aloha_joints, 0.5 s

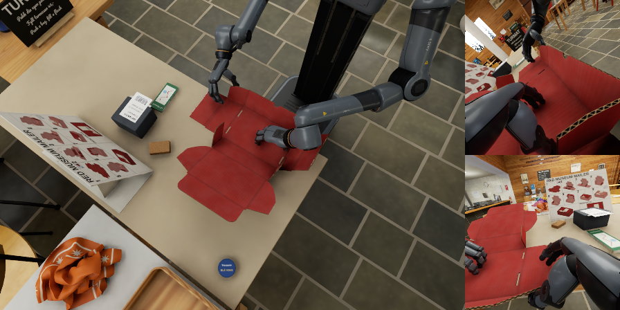R joints -22 20 -14 116 30 -37 38, 468 -176 847, 19 67 -71, 96 -28 -1, 63, tips 16 7 123, 27 87 125, 6 86 125, -16 86 121. L joints 22 29 -36 90 65 -66 -52, 519 78 818, 1 -1 -100, -11 99 -1, 76, tips 17 2 123, 28 -90 125, 6 -91 124, -17 -93 121. Torso joints 740. Base. Camera 930 245 1821, -26 -24 -93, -61 79 -4
[0.392, 0.502, -0.623, 1.578, 1.132, -1.157, -0.908, 0.80, 0.017, 0.002, 0.123, 0.028, -0.090, 0.125, 0.006, -0.091, 0.124, -0.017, -0.093, 0.121, -0.378, 0.342, -0.247, 2.025, 0.530, -0.649, 0.668, 0.66, 0.016, 0.007, 0.123, 0.027, 0.087, 0.125, 0.006, 0.086, 0.125, -0.016, 0.086, 0.121, 0.740, 0.000, 0.000, 0.000]

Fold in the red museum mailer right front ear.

[0.395, 0.492, -0.635, 1.544, 1.134, -1.151, -0.926, 0.78, 0.017, -0.002, 0.124, 0.027, -0.092, 0.125, 0.006, -0.092, 0.124, -0.017, -0.093, 0.121, -0.168, 0.388, -0.298, 1.945, 0.632, -0.738, 0.651, 0.65, 0.017, 0.007, 0.124, 0.027, 0.087, 0.124, 0.006, 0.086, 0.124, -0.016, 0.086, 0.121, 0.739, 0.000, 0.000, 0.000]
